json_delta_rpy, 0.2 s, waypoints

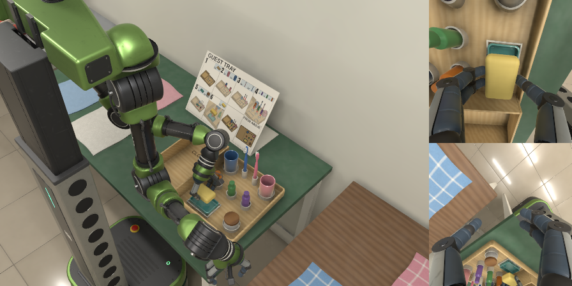R 63 -596 151, 0 0 -100, -82 57 0, 65, tips 0 -42 146, 12 41 147, -12 41 147. L 263 -282 82, 0 0 -100, -100 -5 0, 47, tips 0 32 145, 12 -31 147, -12 -32 147. Base. Camera -362 -972 1312, 49 49 -72, 72 -70 0

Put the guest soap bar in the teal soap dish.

{"right": {"position": {"x": 0.0, "y": 0.2, "z": 0.1}, "thumb": {"thumb_x": 0.0, "thumb_y": -0.6, "thumb_z": 0.0}, "index": {"index_x": 0.0, "index_y": 0.6, "index_z": 0.0}, "middle": {"middle_x": 0.0, "middle_y": 0.4, "middle_z": 0.0}}, "left": {"position": {"x": -0.6, "y": -1.0, "z": -17.7}, "rotation": {"roll": -0.2, "pitch": -0.1, "yaw": -0.7}, "grip": 0.25, "thumb": {"thumb_x": 0.0, "thumb_y": -12.9, "thumb_z": -3.5}, "index": {"index_x": 0.0, "index_y": 11.7, "index_z": -2.8}, "middle": {"middle_x": 0.0, "middle_y": 10.2, "middle_z": -2.6}}, "base": {"forward": -0.1, "left": 0.1, "turn_left": 0.0}}
